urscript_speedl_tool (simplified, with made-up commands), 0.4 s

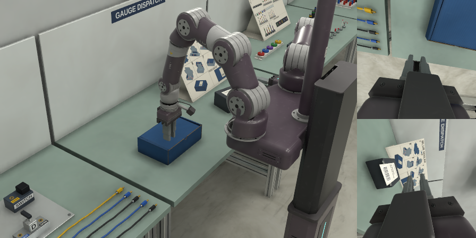R 376 984 1924, -79 1 61, -1 -100 1, 20. L -19 991 1476, 1 100 1, 57 -1 82, 20. Base. Camera 1174, 1 53 85, 100 -2 0

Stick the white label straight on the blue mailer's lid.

right: speedl(in_tool([-0.003, -0.077, 0.004, 0.00, 0.00, 0.00]), a=5)
right: rq_move(201)
left: speedl(in_tool([0.001, 0.000, 0.000, 0.00, 0.00, 0.00]), a=5)
left: rq_move(202)
set_base([0.000, 0.000, 0.000])
